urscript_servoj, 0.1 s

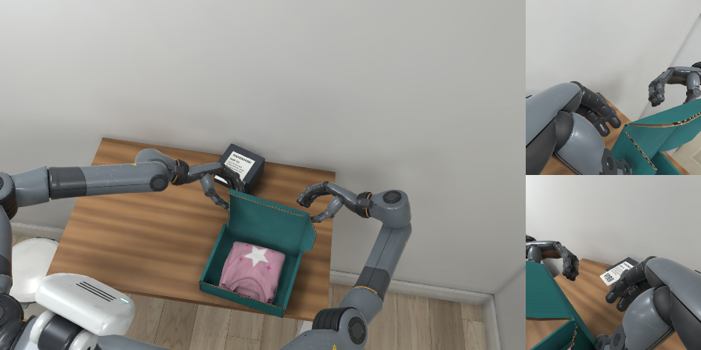R joints 48 45 -22 34 -66 91 150, 630 -265 200, -44 69 -57, 84 54 0, 41, tips 16 18 123, 26 76 125, 6 76 125, -15 76 121. L joints 74 51 -79 96 113 -18 38, 611 -66 200, -30 -76 -57, -93 36 1, 41, tips 17 -18 124, 26 -75 124, 6 -75 124, -15 -76 121. Torso joints 636. Base. Camera -112 -246 1323, 58 9 -81, 25 -97 8
servoj([0.8452, 0.7796, -0.3826, 0.5890, -1.1470, 1.5886, 2.6162]) # right
rq_move(146) # right
set_thumb([0.016, 0.018, 0.123]) # right
set_index([0.026, 0.076, 0.125]) # right
set_middle([0.006, 0.076, 0.125]) # right
set_ring([-0.015, 0.076, 0.121]) # right
servoj([1.2978, 0.8987, -1.3724, 1.6801, 1.9762, -0.3209, 0.6551]) # left
rq_move(146) # left
set_thumb([0.017, -0.018, 0.124]) # left
set_index([0.026, -0.075, 0.124]) # left
set_middle([0.006, -0.075, 0.124]) # left
set_ring([-0.015, -0.076, 0.121]) # left
set_torso([0.636])
set_base([0.000, 0.000, 0.0000])

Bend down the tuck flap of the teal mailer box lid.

servoj([0.8390, 0.7805, -0.3802, 0.6013, -1.1462, 1.5815, 2.6240]) # right
rq_move(155) # right
set_thumb([0.019, 0.022, 0.123]) # right
servoj([1.2859, 0.9062, -1.3585, 1.6812, 1.9823, -0.3315, 0.6413]) # left
rq_move(150) # left
set_thumb([0.018, -0.019, 0.124]) # left
